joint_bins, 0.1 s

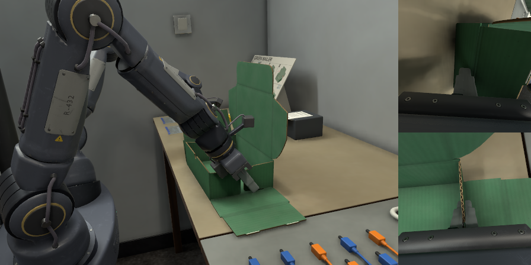R joints -22 27 -7 115 -70 24 73, 514 -131 819, 55 0 -84, -1 -100 0, 3. L joints 17 31 9 93 28 65 -23, 486 152 863, 0 -76 -64, 0 -64 76, 0. Torso joints 369. Base. Camera 233 -766 1173, 23 93 -29, 96 -26 -8

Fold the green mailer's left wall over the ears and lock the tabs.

128 128 128 128 128 128 128 0 128 128 128 128 128 128 128 0 128 128 128 128
